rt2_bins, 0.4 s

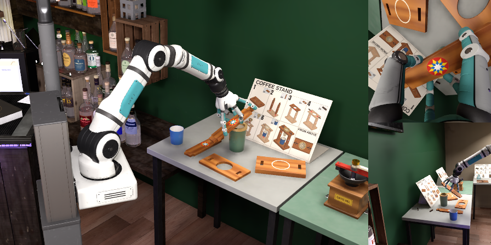R 721 309 190, 48 2 -88, -21 97 -9, 58, tips 0 -36 146, 91 -31 144, 24 32 146, -19 29 146, -91 -32 144. Base. Camera -139 -1460 1110, 30 85 -43, 95 -32 1

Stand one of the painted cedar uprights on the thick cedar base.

0 191 69 127 118 93 83 187 128 128 128 128 128 128 128 128 128 128 128 128 128 128 128 128 128 128
